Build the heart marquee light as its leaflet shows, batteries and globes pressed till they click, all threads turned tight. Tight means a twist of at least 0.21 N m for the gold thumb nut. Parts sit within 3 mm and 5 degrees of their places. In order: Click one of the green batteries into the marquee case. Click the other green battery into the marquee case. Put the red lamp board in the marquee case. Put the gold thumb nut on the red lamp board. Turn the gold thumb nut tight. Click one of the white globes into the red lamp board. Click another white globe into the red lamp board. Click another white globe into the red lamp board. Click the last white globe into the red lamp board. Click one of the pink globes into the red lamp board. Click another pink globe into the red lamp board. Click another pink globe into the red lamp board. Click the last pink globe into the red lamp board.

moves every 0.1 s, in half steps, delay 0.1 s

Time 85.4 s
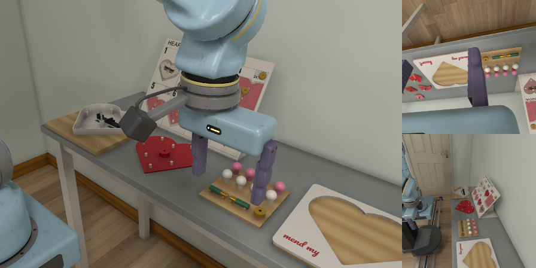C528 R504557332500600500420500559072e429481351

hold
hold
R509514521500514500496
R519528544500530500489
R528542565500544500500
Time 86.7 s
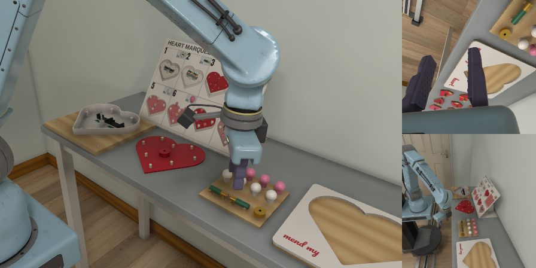C528 R521582371500600500500500600039e451488359

R536556583501560498494
R535558580501558498500e553538545
R533558575500552500496
R527562562500544500500
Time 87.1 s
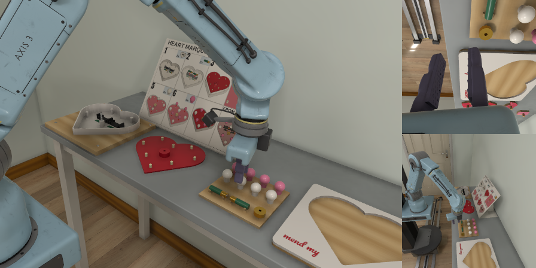C528 R528594389500600500542500591027e463496370

R520560549501534498500
R511550526501520498500
R505538510500508500500
R501520503
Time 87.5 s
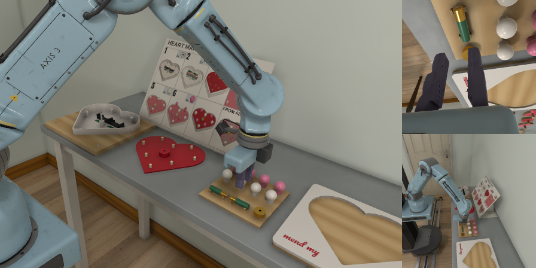C528 R532606398500600500561500579025e471504379

hold
hold
R500500500
hold
R500510500
